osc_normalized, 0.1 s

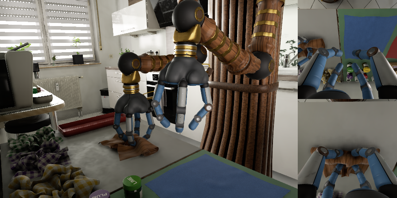R 627 6 787, 0 0 -100, 71 70 0, 44, tips 0 -32 178, 31 0 178, 0 32 178, -31 0 178. L 625 246 908, 14 0 -99, -70 71 -10, 50, tips 0 35 179, 34 0 179, 0 -35 179, -35 0 179. Base. Camera 1007 630 1100, -58 -79 -22, -80 60 -5

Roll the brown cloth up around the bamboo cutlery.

[0.001, 0.001, 0.022, 0.000, 0.000, 0.000, 0.54, 0.000, -0.006, 0.003, 0.007, 0.000, 0.003, 0.000, 0.006, 0.003, -0.010, 0.003, 0.002, 0.000, 0.000, 0.000, 0.000, 0.000, 0.000, 0.49, 0.000, 0.000, 0.000, 0.000, 0.000, 0.000, 0.000, 0.000, 0.000, 0.000, 0.000, 0.000, 0.000, 0.000, 0.000]
